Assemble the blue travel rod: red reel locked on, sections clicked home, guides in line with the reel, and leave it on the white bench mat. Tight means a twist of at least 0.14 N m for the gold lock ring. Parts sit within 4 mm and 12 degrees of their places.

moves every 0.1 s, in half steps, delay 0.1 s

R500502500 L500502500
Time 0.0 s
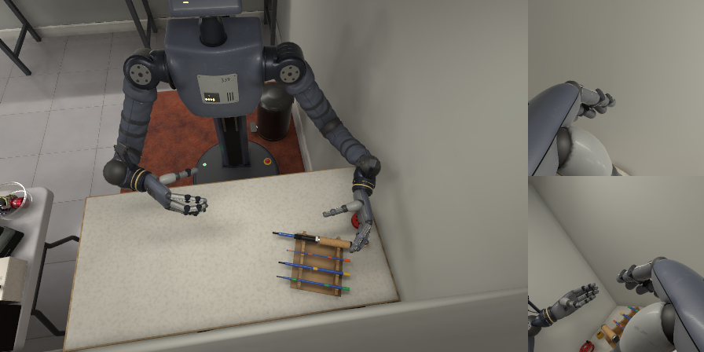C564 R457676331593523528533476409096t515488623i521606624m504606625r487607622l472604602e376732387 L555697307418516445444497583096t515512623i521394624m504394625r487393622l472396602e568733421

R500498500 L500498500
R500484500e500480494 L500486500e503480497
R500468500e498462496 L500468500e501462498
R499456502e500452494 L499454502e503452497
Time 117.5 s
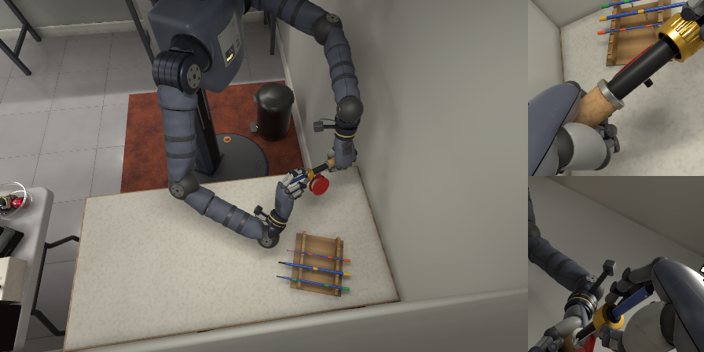C564 R533696348582485556468408522023t515532624i525569625m506570625r489543556l478542551e436708347 L555712368475595517466475591000t514439612i521459567m504461565r489465563l480470557e552656461

R500498503553502528500e453520533
R502498501554502529500
R502498501554504529500
R502498501554504529500
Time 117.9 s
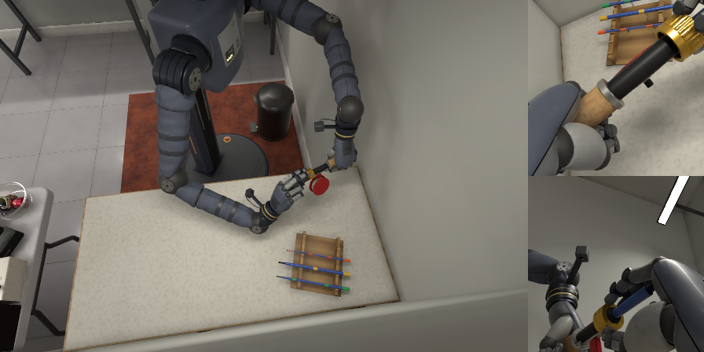C564 R533696348586484548490402485022t512532624i525567624m506569624r489543556l478542551e425711353 L555712367474595517466474590000t514439612i521459567m504461565r489465563l480470557e552656461

R502498501554504529500t506519494i497494499m501494499
R502498501553504531500
R502498501553502531500t508520493m500492497
R503498503554502529500t508522492i499492498m499490496
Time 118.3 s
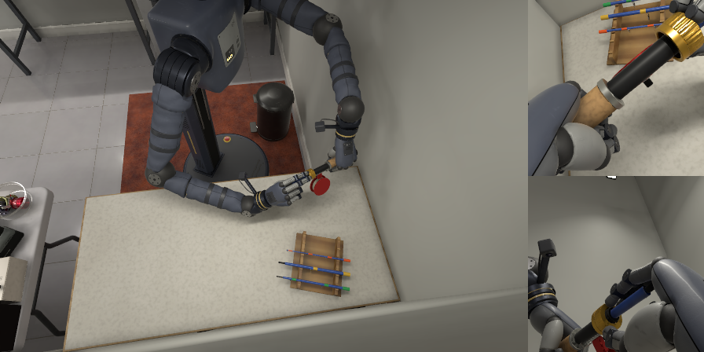C564 R532696348591487540510415449021t511533623i523566624m507569625r489543556l478542551e414712360 L555712368473595517465474590000t514439612i521459567m504461565r489465563l480470557e552656461

R503498503549502527500
R504498501543502524500t510522493
R504498501537502519500t512522493
R503500500531502516500
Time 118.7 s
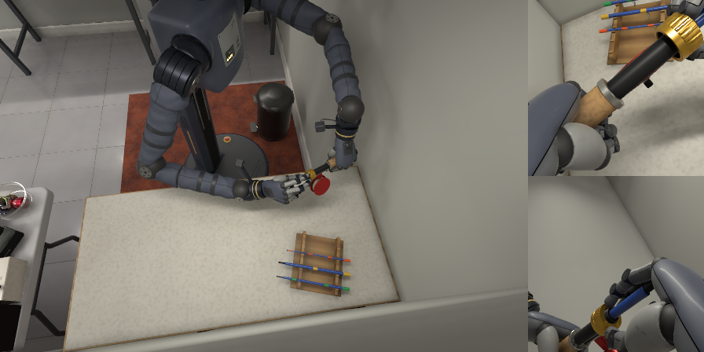C564 R532696348594492534522439424020t509533623i524566624m506569625r489543556l478542551e407712367 L556712368473595517465474590000t514439612i521459567m504461565r489465563l480470557e552656461

R503498500528500514500t514522493
R504498501526500512500
R504498501517500507500t515522492r500501500
R504500501509500502500
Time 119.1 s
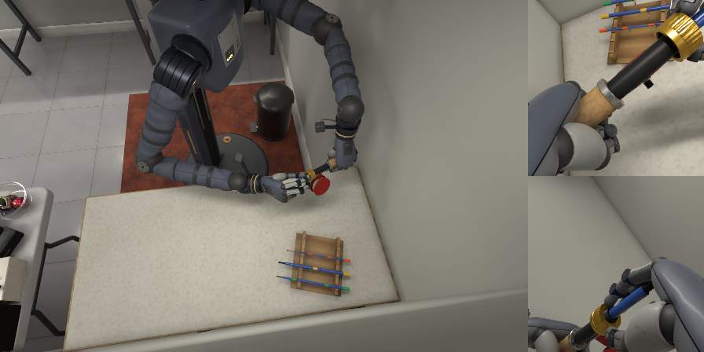C564 R532696348594495533526451417019t509533623i524566624m506568624r489543556l478542551e405713372 L555712368474595517465474590000t514439612i521459567m504461565r489465563l480470557e552656461

Rt517522491i498492498m500492497
hold
Rt514520493m500493498
Rt507509498i499496499m500497499
Rt499500500i500501500m500501500
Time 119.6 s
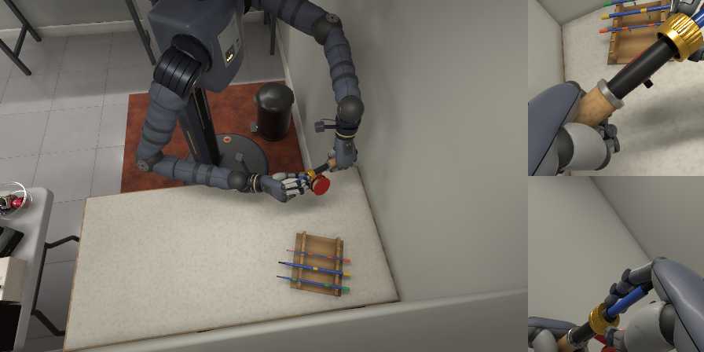C564 R532696348594496532526452417019t510533623i524566624m506568624r490543556l478542551e405714372 L556712368474595517465474590000t514439612i521459567m504461565r489465563l480470557e552656461

Rt500498500i500502500m500502500
Rt501498500i500504500m500504500
Rt502497500i501506501m500505500
Rt505491500i500509501m500505500r500499502l500499501
